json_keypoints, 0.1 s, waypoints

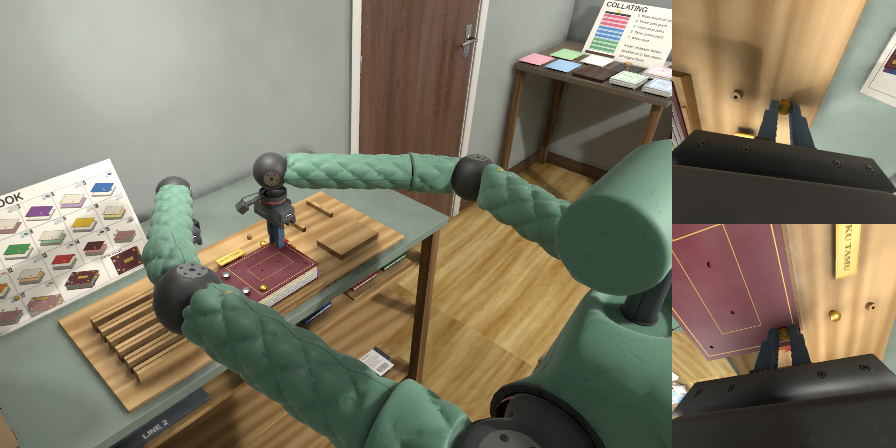R 910 -76 893, 0 0 -100, 100 1 0, 16. L 1064 106 839, 0 0 -100, 100 0 0, 16. Base. Camera -32 616 1733, 60 -57 -56, -70 -72 -1
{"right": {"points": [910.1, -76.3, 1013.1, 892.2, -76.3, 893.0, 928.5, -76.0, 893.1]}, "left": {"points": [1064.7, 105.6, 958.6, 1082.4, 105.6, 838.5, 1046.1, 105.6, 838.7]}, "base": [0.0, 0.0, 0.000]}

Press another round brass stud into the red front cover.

{"right": {"points": [910.3, -75.9, 1013.1, 884.6, -76.7, 893.2, 935.9, -76.4, 893.1]}, "left": {"points": [1063.7, 106.0, 957.5, 1074.2, 105.4, 837.6, 1053.9, 105.4, 837.5]}}
